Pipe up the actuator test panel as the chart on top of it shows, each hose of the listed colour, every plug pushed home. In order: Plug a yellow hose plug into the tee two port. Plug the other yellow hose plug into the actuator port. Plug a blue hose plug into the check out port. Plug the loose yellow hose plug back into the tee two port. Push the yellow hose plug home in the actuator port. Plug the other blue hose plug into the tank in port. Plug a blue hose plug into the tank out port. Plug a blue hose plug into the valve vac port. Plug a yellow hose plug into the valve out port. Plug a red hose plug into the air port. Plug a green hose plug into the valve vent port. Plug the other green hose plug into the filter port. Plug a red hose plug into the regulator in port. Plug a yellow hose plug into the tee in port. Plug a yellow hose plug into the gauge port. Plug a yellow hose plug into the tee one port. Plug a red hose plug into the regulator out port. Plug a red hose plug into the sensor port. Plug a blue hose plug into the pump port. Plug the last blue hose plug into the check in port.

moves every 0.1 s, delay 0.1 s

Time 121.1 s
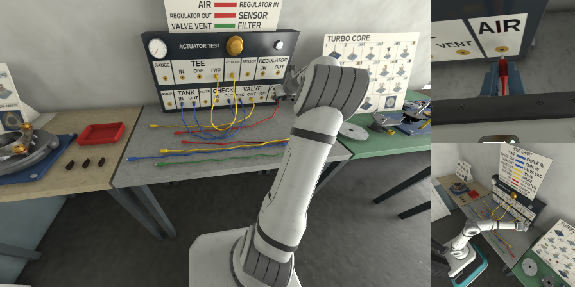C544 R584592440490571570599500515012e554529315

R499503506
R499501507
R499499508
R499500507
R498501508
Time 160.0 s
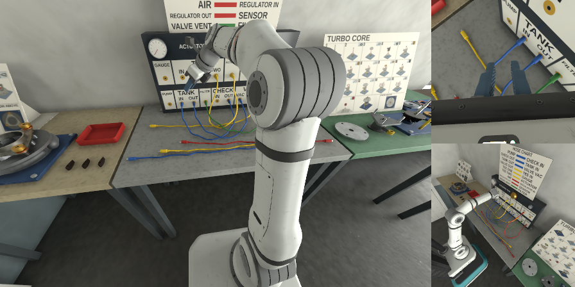C544 R466563404443578527542500591023e526519298

R446514487499482499500
R447518487500482499500
R450523488500482499500
R454530489500483499500
R460537491499485499500
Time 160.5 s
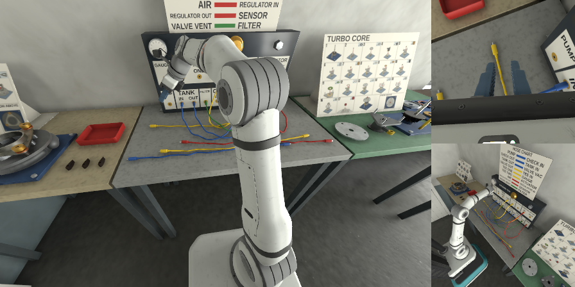C544 R438573397440580507511500599023e515524308

R470541494499488500500
R480541496500492500500
R489534497
R494525498
R498514500500500500500
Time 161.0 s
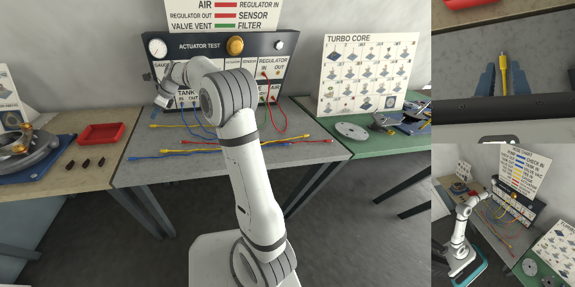C544 R426593395440580497495500600023e507531316

hold
hold
hold
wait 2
R495506499
R491513498
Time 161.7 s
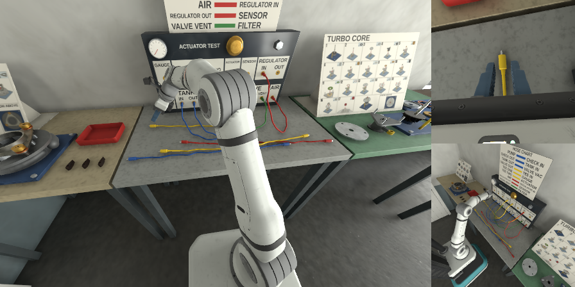C544 R426595395440580497495500600023e506531317

R490518498
R492519499
R495517499500500501500
R498512500
R500505500
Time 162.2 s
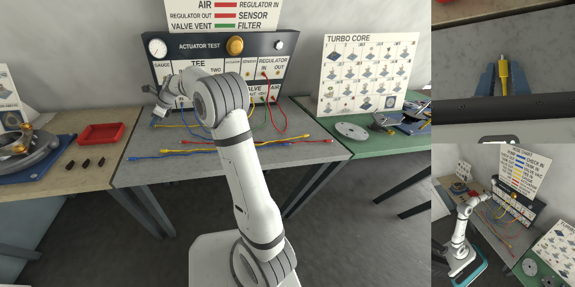C544 R421604394440580497495500600023e503533318

R500501500
hold
R500499500500500500477
R500500500
hold
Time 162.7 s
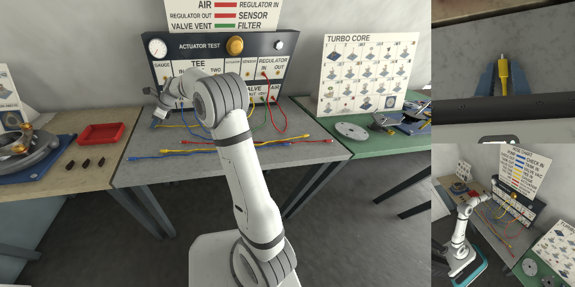C544 R421605394440580497495500600019e503533319

hold
hold
hold
R500489500
R501477500500502500500
R505468501500507500500
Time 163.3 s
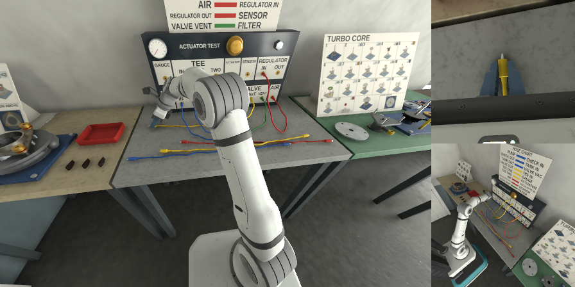C544 R421604394440580497495500600013e503533318

R509466502500512500500
R512468503500516500500
R514472503500518499500
R515476504500519499500
R517477504501519500500
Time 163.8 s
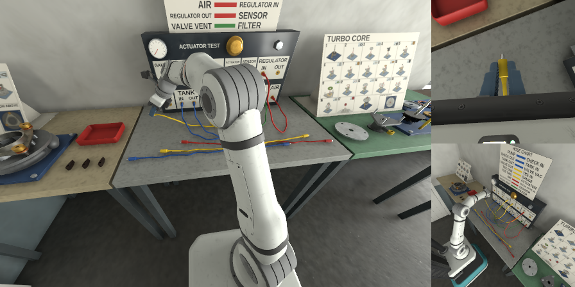C544 R426588395441580510518501598013e508527310

R518478504501519500500
R519478505500519500500
R520479505500519499500
R521480505500519499500
R521480505500519500500
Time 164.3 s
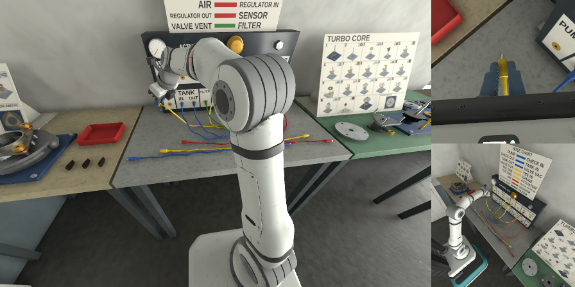C544 R436576398448580530551500586013e514521300

R521481506500519500500
R521481506500519500500
R521481506500519499500
R521482508500519499500
R521482509500520500500
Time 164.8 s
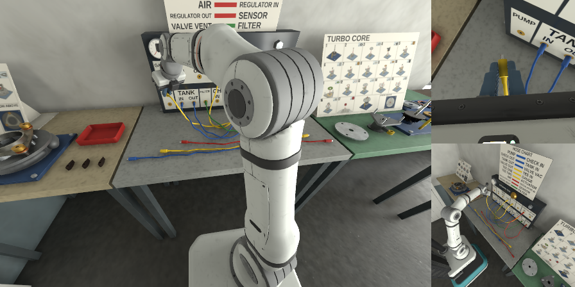C544 R447566401462580546577500564013e517519294

R521483511500520500500
R520483513500519500500
R519485516500519499500
R517487519500519499500
R513490525500516500500
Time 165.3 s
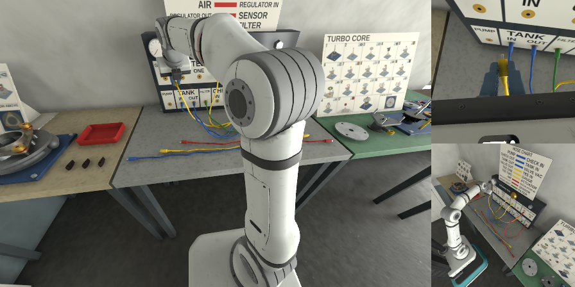C544 R458557407480580556594500533013e517519294

R509495530500513500500
R504499528
R499502522
R498501512
hold
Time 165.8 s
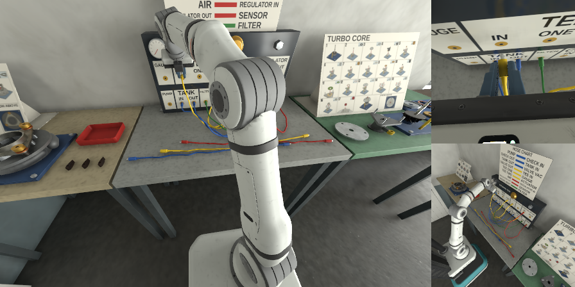C544 R462555420491580559599500515013e512524306

R500499499500501500500
hold
R500500500500500500500
hold
hold
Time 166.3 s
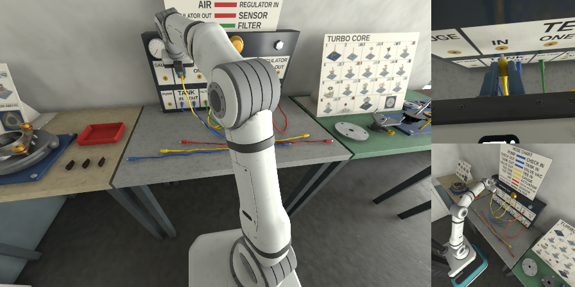C544 R461555421491580559599500514013e511525307

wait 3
R499505501
R499511503501500500500
R498511504
R499507504501501501500
R499503505
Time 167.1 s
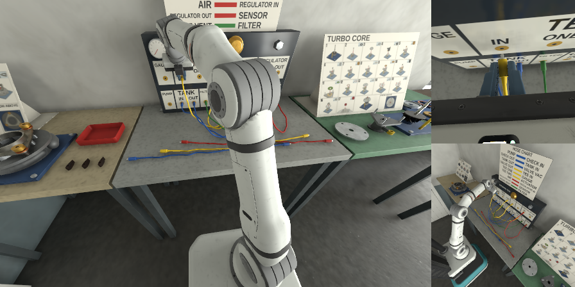C544 R461559423491580560599500515013e511525307

R499501506
R499500507
R499501508
R499501509
R498501510
